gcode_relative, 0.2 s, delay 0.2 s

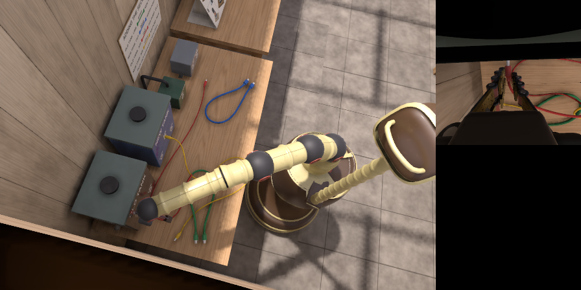R 630 613 145, 18 3 -98, 20 -98 0, 13. Base. Camera 347 668 1454, 11 -35 -93, -90 -43 5

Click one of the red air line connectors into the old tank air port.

G91 G1 X9.3 Y2.1 Z0.8 A0.1 B-0.3 C0.0 S0.0
